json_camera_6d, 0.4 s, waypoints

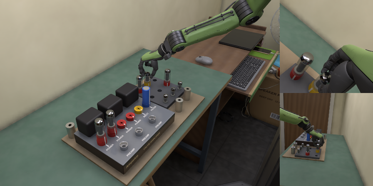R 36 -87 1095, -8 78 62, -88 -35 33, 22, tips 15 28 124, 24 65 125, 6 64 125, -10 40 63. Base. Camera 653, -1 -81 -58
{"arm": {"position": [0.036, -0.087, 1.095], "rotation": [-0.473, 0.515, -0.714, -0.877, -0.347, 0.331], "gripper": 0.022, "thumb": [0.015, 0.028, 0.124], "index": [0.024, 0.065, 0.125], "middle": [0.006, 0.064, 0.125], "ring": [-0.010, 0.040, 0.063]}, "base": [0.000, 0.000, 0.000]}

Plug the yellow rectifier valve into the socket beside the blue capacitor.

{"arm": {"position": [0.043, -0.108, 1.032], "rotation": [-0.470, 0.517, -0.716, -0.879, -0.346, 0.328], "gripper": 0.007, "thumb": [0.016, 0.043, 0.120], "index": [0.023, 0.057, 0.123], "middle": [0.006, 0.059, 0.123], "ring": [-0.010, 0.041, 0.059]}, "base": [0.000, 0.000, 0.000]}
